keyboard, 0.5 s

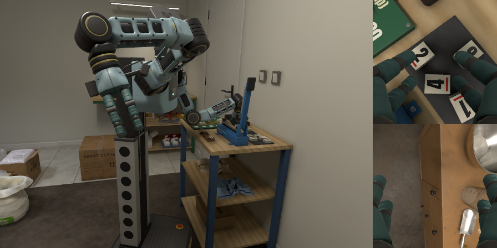R -123 148 490, 37 91 -20, 22 -30 -93, 112, tips 19 -66 131, 19 66 131, -19 66 131, -19 -66 131. L 374 409 1528, 22 81 54, 92 0 -38, 46, tips 19 31 131, 19 -31 131, -19 -31 131, -19 31 131. Base. Camera 468, 1 27 96, 100 -2 0

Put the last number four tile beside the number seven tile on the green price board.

L> d1 f7 s3
